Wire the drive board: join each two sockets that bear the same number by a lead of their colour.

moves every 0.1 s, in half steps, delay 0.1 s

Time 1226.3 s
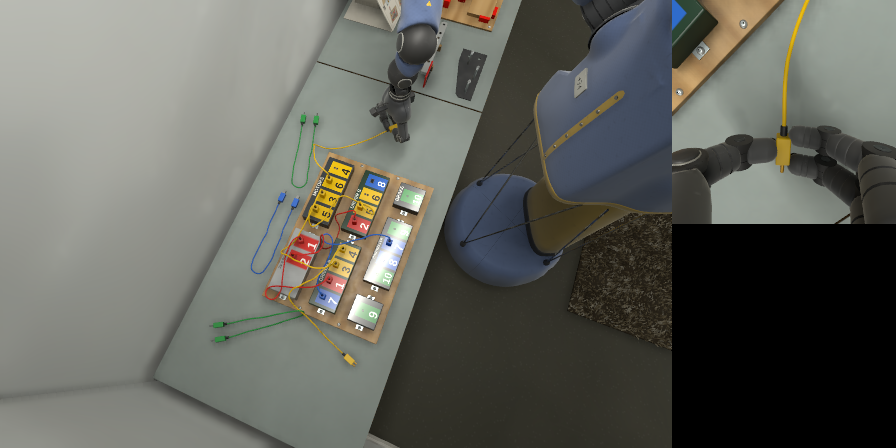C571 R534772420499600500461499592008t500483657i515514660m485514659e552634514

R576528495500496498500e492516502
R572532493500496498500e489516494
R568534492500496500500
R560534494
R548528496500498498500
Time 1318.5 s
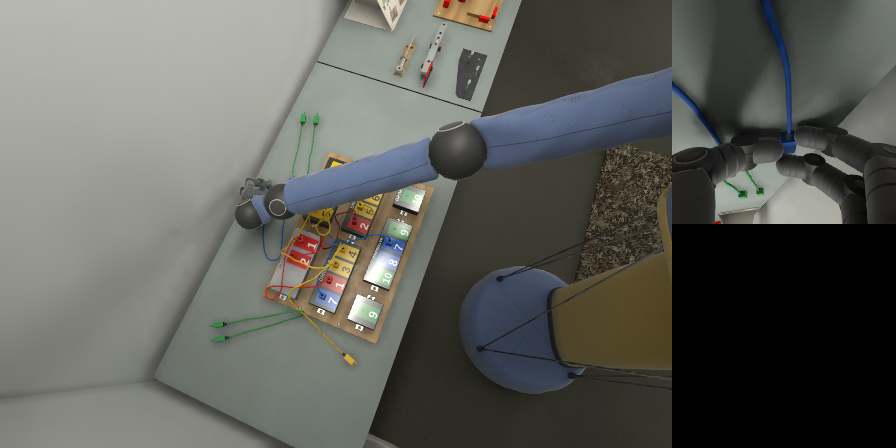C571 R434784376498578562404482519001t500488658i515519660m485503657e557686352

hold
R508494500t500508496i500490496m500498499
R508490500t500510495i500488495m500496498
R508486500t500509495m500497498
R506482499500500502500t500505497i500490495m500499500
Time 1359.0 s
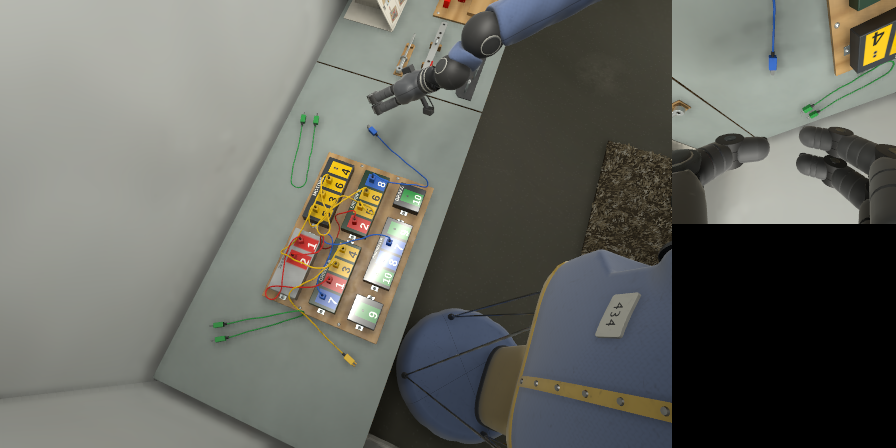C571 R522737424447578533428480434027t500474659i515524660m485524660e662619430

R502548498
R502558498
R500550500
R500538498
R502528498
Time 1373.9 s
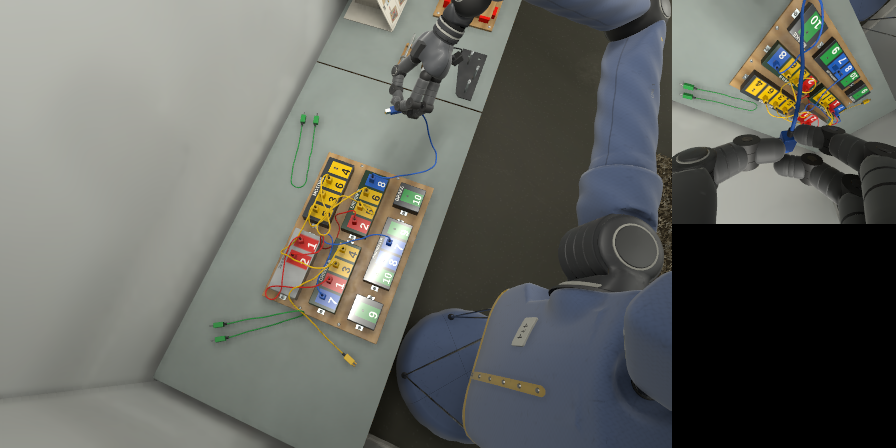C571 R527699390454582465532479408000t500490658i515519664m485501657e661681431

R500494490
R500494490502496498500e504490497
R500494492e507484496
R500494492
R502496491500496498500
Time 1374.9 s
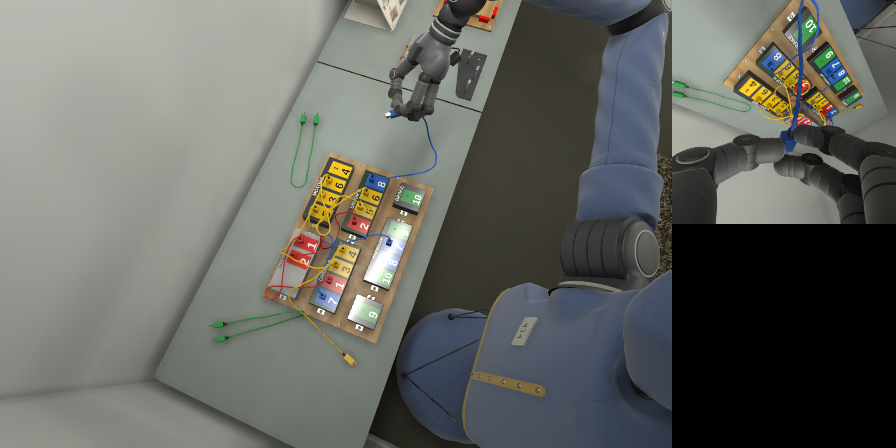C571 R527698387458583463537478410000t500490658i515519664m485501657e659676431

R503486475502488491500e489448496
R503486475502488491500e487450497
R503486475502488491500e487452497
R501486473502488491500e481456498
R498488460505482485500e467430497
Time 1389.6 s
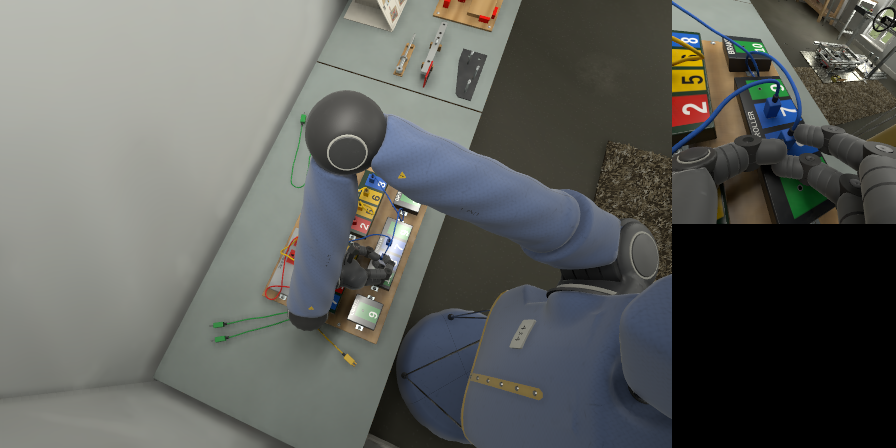C571 R519772317568560541565476428000t500491656i515519665m485499656e500624326

R502506500
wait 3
R504502499
hold
R504500499
hold
hold
Rt500513492i500477487m500496497
Rt500502497i500488490m500507501
Rt500488502i500500494m500520504
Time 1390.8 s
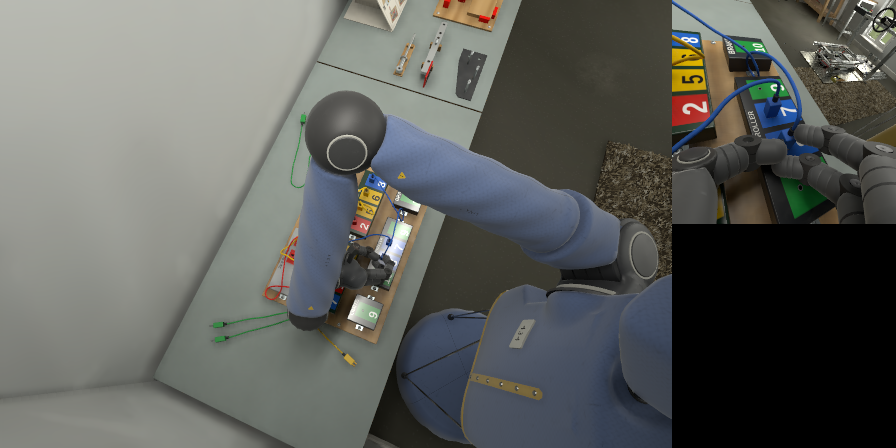C571 R519772317568560541565476428000t500491656i515519665m485499656e500624326

Rt500483504i500505495m500522504
Rt500481505i500506496m500520504
Rt500490501i500506498
R499498496t500497500i500503500
Ri500500501
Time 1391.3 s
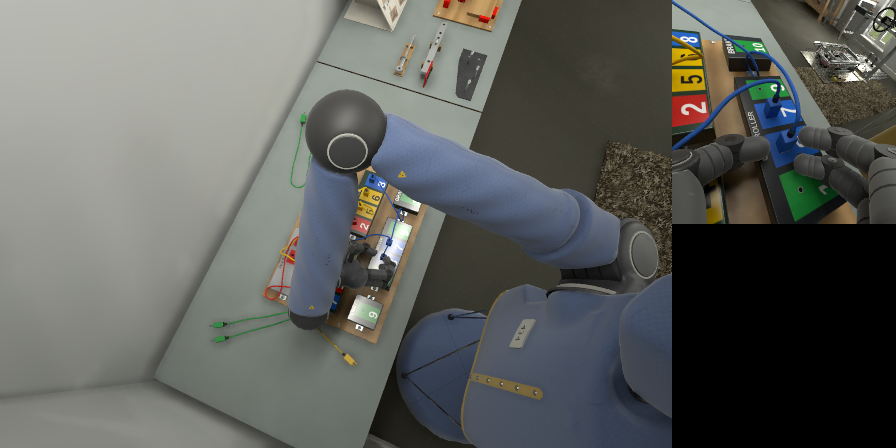C571 R519772317568560541565475428027t500473660i515524659m485523660e500624327

Rt500501500
Rt500501499
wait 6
R497492486
R493482477
R489468467
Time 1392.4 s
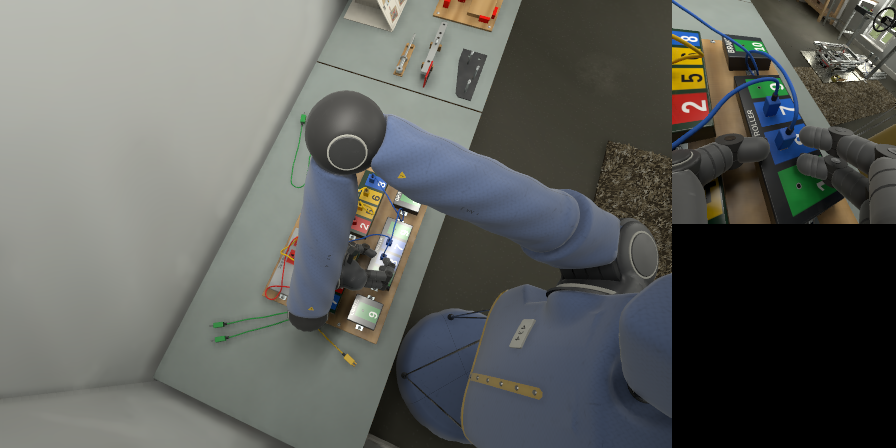C571 R519772315568560541565475428027t500474658i515524660m485524660e500624326

R489456467e509468472
R488448472e514462471
R490442473e517460474
R491442475e520462476
R491442477e519460474
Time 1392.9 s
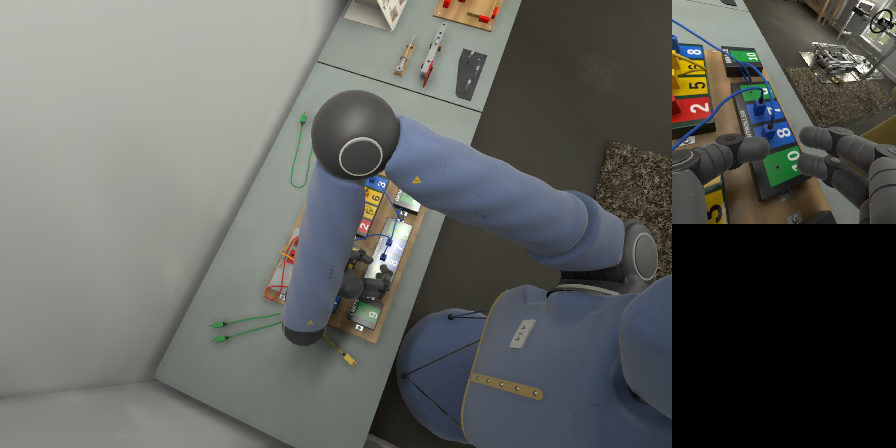C571 R516760308568561541565476428027t500474658i515524660m485524660e503615320

R493446477e519464472
R494452479e515468474
R495468487e509482482
Re500496490
R502498498
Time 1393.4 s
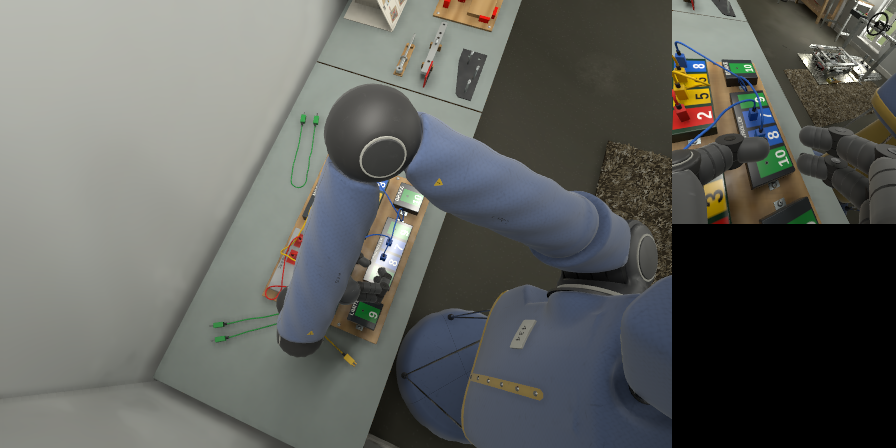C571 R514749304568561541565476428027t500474658i515524660m485524660e508606315

hold
R501496496
R501480496
R502460498
R502436498e537448472
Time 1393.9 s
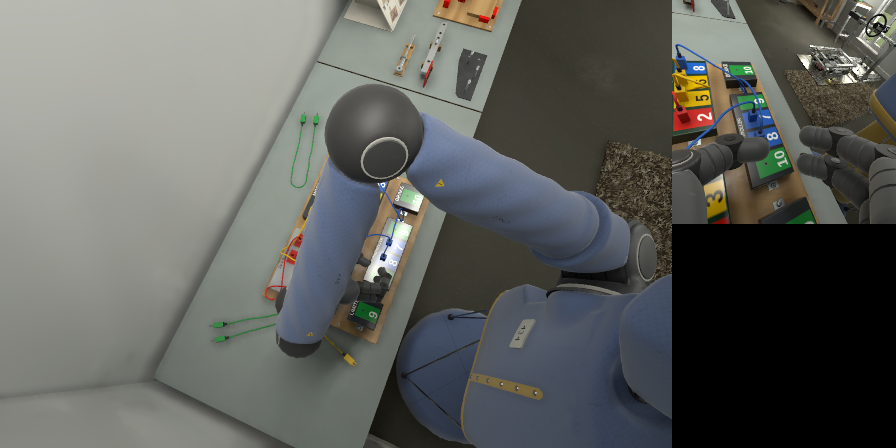C571 R514746304568560541565476428027t500474658i515524660m485524660e509605314

R501420496e553424438
R501416496e557424431
R501426496e546444448
R502458498e523474473
R500484500
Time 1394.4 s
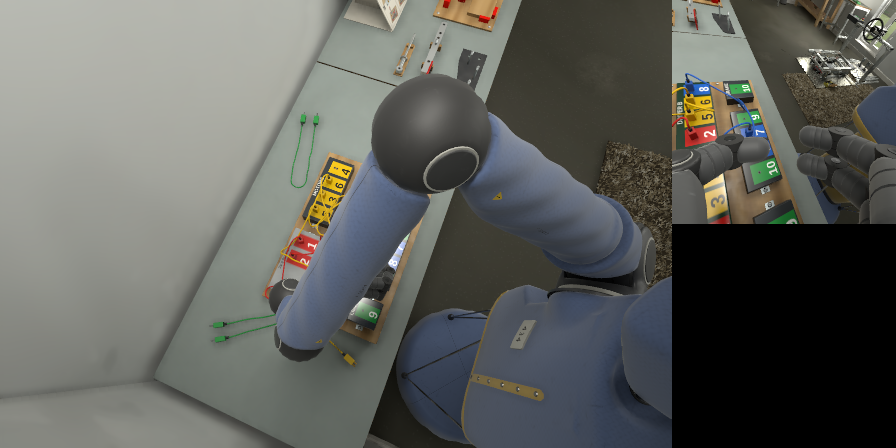C571 R514728304568561541565476428027t500474658i515524660m485524660e522589304

hold
hold
hold
hold
hold
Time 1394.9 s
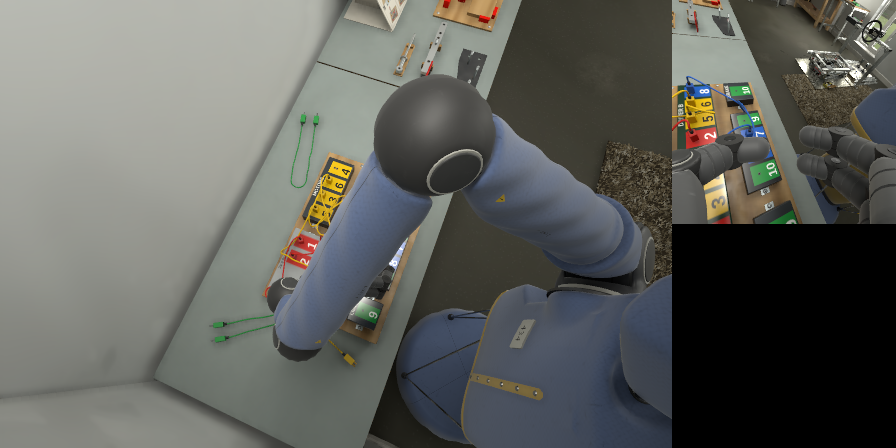C571 R514728304568560541565475428027t500474658i515524660m485524660e523587302

Re491502504
hold
Re485498507
Re483498508
Re481496508
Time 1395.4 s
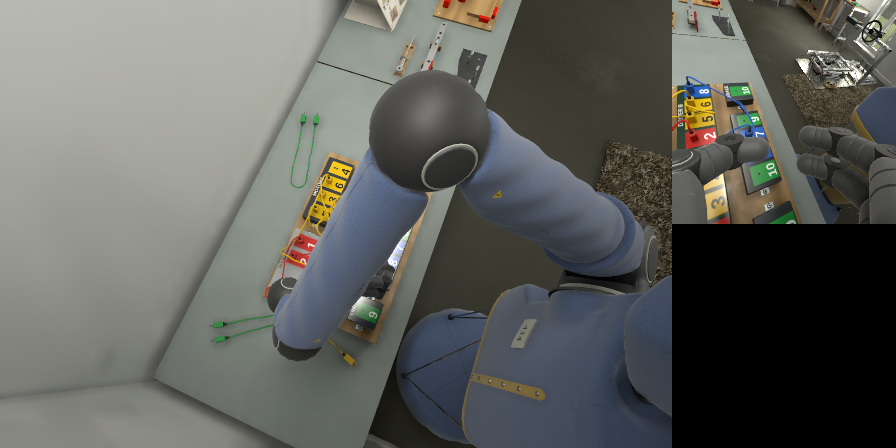C571 R514727304568560541565475428027t500474658i515524660m485524660e522587303

Re481498508
R502500498e481496508
Re478496511
Re476496511
R499498496e476494511
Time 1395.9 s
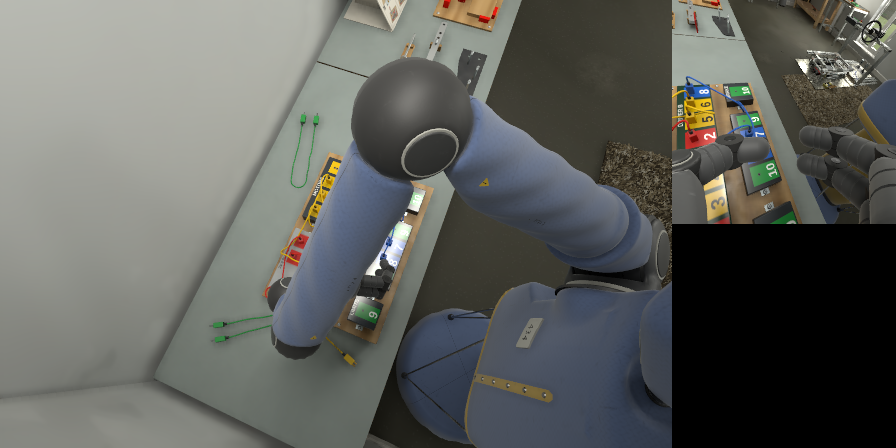C571 R514728304568560541565475428027t500474658i515524660m485524660e517585306

Re476494511
Re476494511
Re476494511
Re476494511
Re475494509
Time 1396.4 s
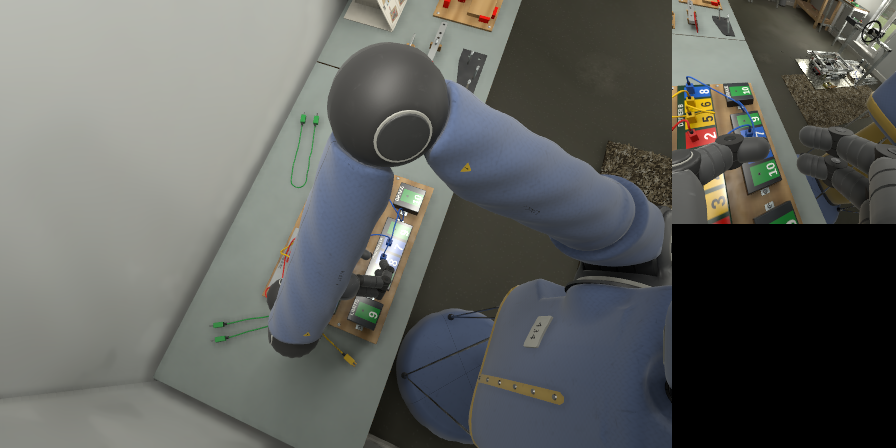C571 R514728304569560541565475428027t500474658i515524660m485524660e511583309

Re475494509
Re475494509
Re475494507
Re477494507
Re477494507
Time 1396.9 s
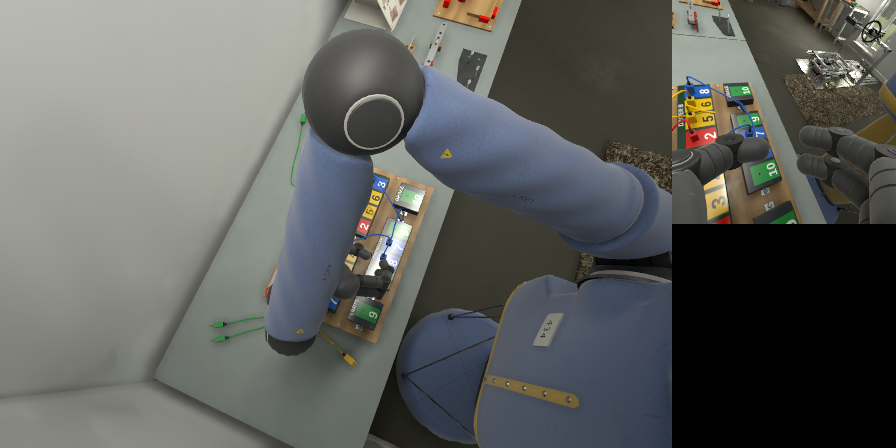C571 R514728304569560541565475428027t500474658i515524660m485524660e505581311

Re476494505
Re476494505
Re478494504
Re480496502
Re482496502
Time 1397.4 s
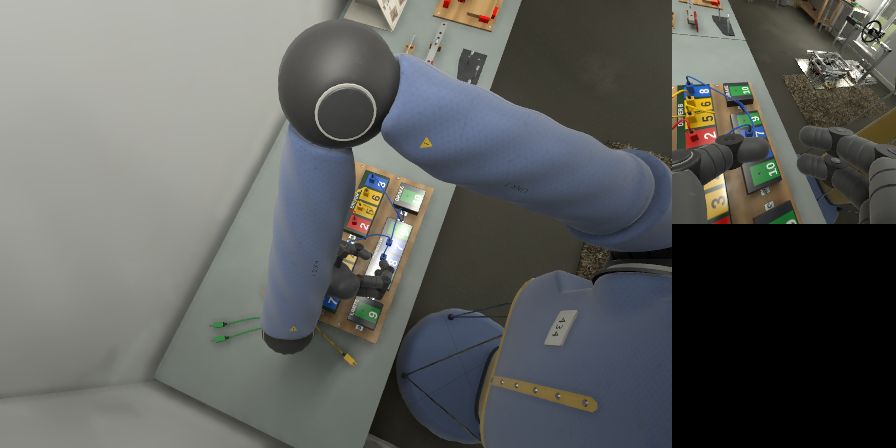C571 R514728304568560541565475428027t500474658i515524660m485524660e500579312

R502498498e482496502
Re482494500
Re482496500
Re482496502
Re482498500
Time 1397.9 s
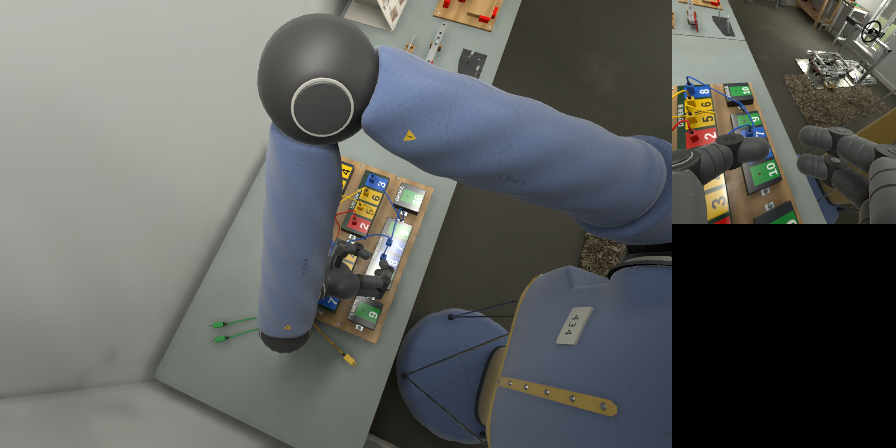C571 R514728304569560541565475428027t500474658i515524660m485524660e495578312

Re483494497
Re484496499
Re485496499
Re485496499
Re485496499
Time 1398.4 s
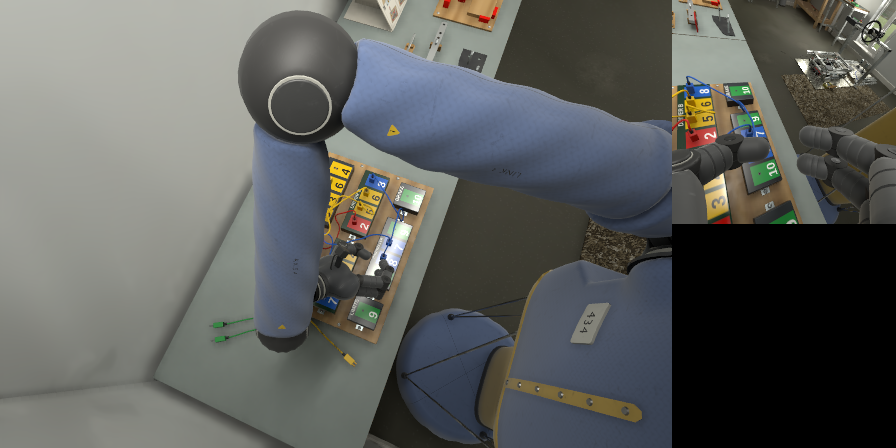C571 R514728304568560541565475428027t500474658i515524660m485524660e491576312

R502496498e487496498
Re491498498
Re493498497
Re493498497
Re493498497
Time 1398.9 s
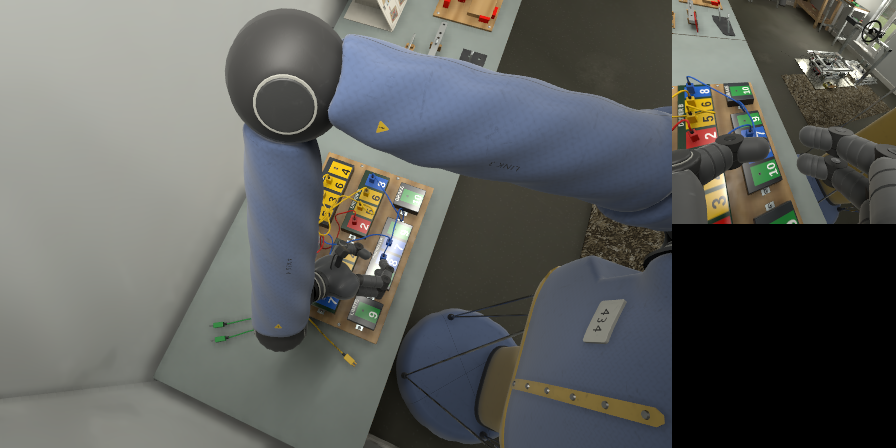C571 R514728304568560541565475428027t500474658i515524660m485524660e488575312

R501496496e493498497
Re495498497
hold
hold
hold
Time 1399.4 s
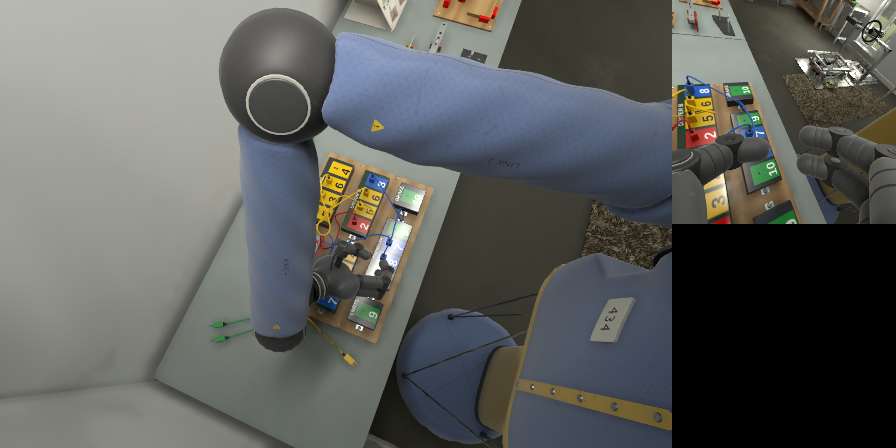C571 R514728304568560541565475428027t500474658i515524660m485524660e487575312

hold
hold
B498496497
B495487489
B490475480
B485464471
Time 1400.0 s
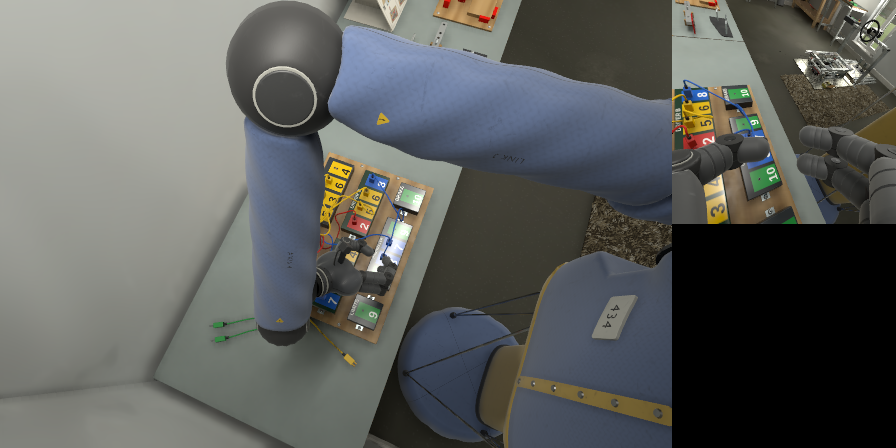C571 R517728308569560540564476427027t500474658i515524660m485524660e490575315

B481455464
B478449459
B476445455
B476446456
B478449458
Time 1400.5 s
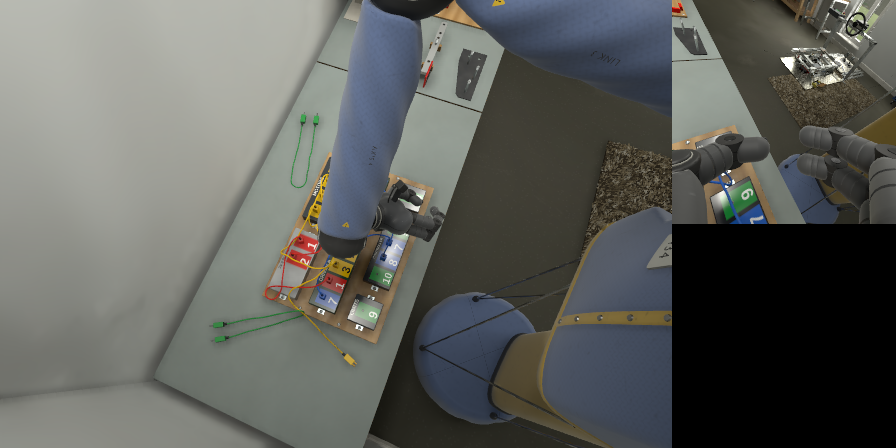C571 R549728340574560530553475419027t500474658i515524660m485524660e520574348

B481456463
B485465471
B490475480
B495488490
hold
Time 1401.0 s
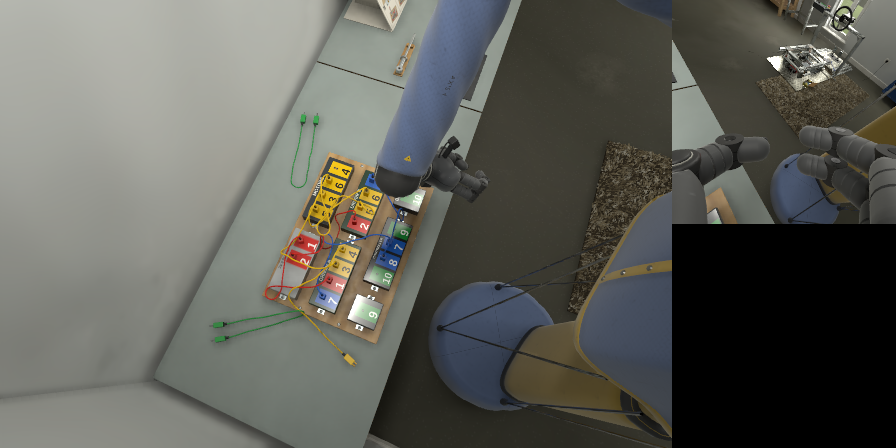C571 R575727360576561522544476414027t500474658i515524660m485524660e550575373

hold
hold
hold
hold
hold
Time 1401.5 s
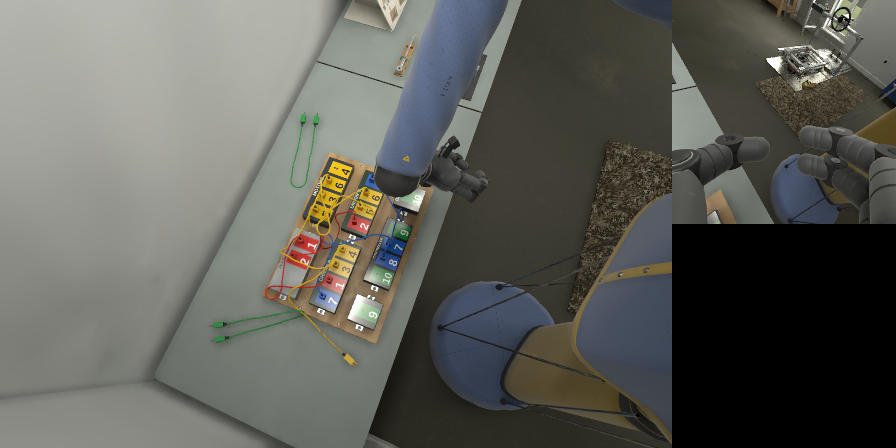C571 R575728360577560522544475413027t500474658i515524660m485524660e552575375

hold
hold
hold
hold
R471496520504504509500e515516544
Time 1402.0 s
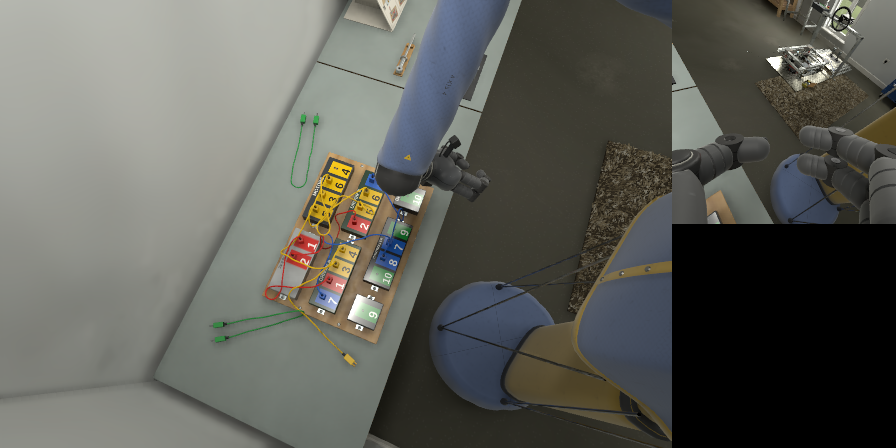C571 R575728360577560522544476413027t500474658i515524660m485524660e552575375

R438496547510508520500e534522585
R414494571515516534500e548504594
R407494576519522541500e547480572
R403492575522528547500
R407492566522530549500
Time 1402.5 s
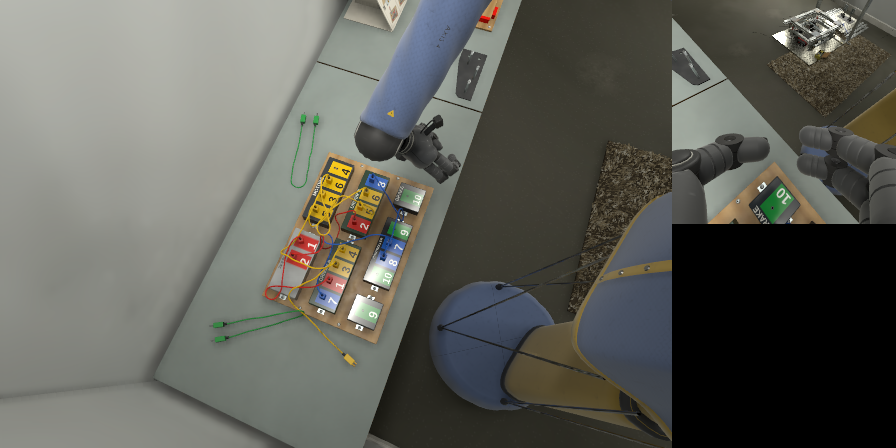C571 R556728375563575520536495407027t500474658i515524660m485524660e560575392

R413492563523534551500e564494585
R418494560520538549500e568514592
R426496558518540547500
R430496555517542545500
R429494551519544543500e555532570
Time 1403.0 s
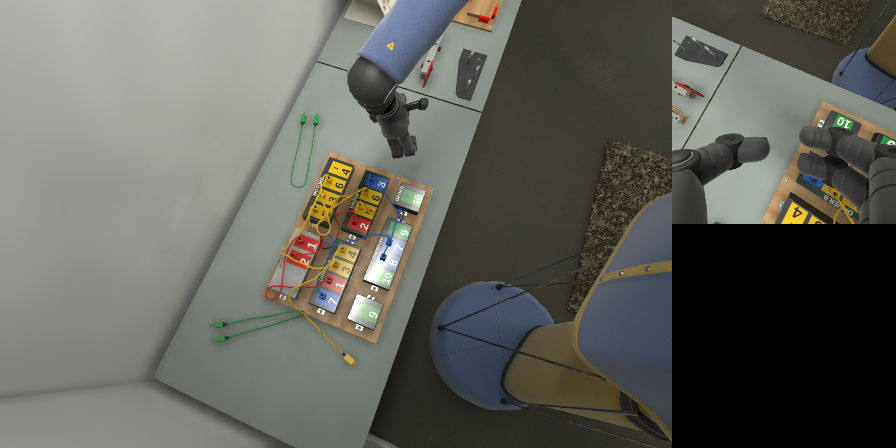C571 R534727391533592519500520402027t500474658i515524660m485524660e575573412

R432494547517546542500e550542565
R434496548517548542500
R434496548517548542500
R435496544516548540500
R433496544516550538500e509522514
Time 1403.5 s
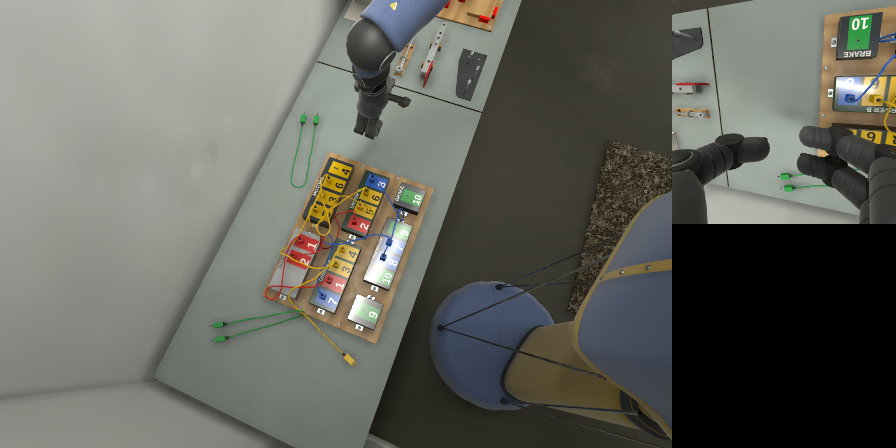C571 R515727404508597524452525416027t500474658i515524660m485524660e586579425

R434498546516550538500e502522508
R432498547516550538500e495526503
R432500547515550536500e485534497
R428502547515550536500e473538487
R426512548517550535500e463546479
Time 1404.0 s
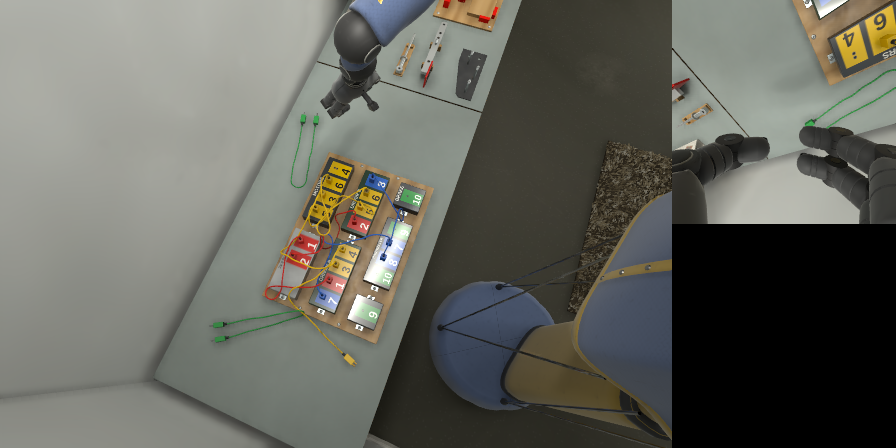C571 R497727418492593536415512449027t500474658i515524660m485524660e585585427

R424522548519552535500e455556470
R424542548519552533500e443580461
R426560548519550533500e437594452
R441574539518544529500e441602449
R456578525515534523500
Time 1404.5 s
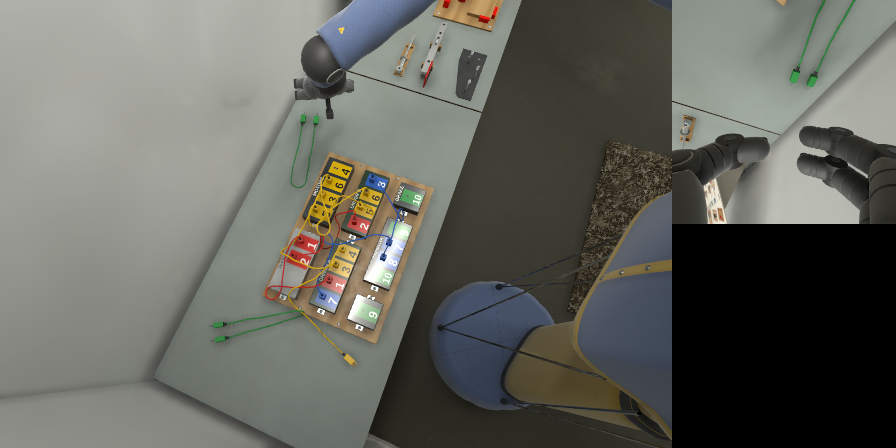C571 R478738432488583554401490493027t500474658i515524660m485524660e573601418

R474568511511524516500
R485552505509514513500e473560467
R492526500506506507500e483530479
Re492516489
hold
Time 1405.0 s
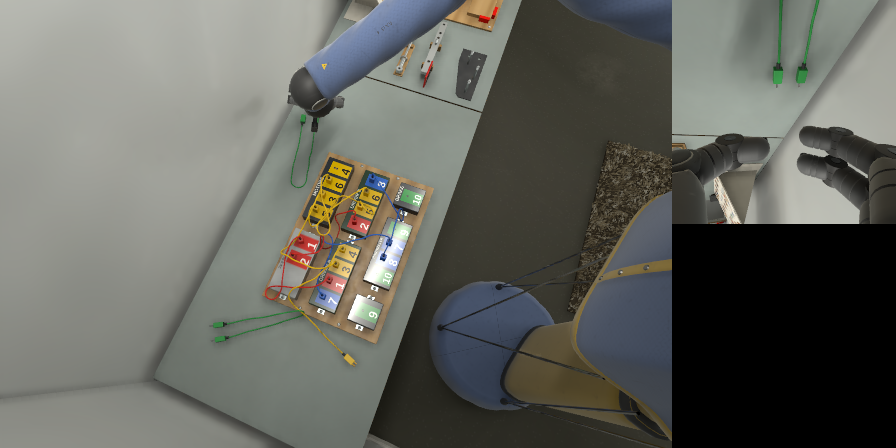C571 R472751435489578561402480508027t500474658i515524660m485524660e565617410

hold
hold
hold
R497528496i500499499m500499499e502550498
R493558497t500503499i500497499m500497499e500582492
R492586500t500501500i500499500m500499500e496596480
